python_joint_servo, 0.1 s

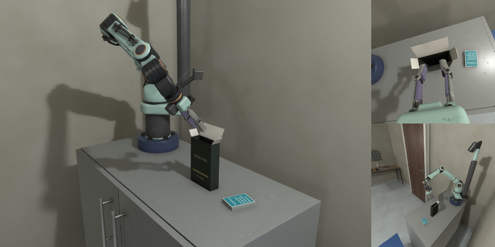R joints 21 54 59 90 15 68 -119, 330 192 190, -46 46 -76, 71 71 0, 28. Camera 1115 279 412, -95 -14 -27, -15 99 0
arm.servo_j([0.375, 0.939, 1.026, 1.578, 0.258, 1.184, -2.086])
arm.gripper.move(0.028)

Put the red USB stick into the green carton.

arm.servo_j([0.392, 0.891, 1.045, 1.506, 0.251, 1.297, -2.068])
arm.gripper.move(0.068)
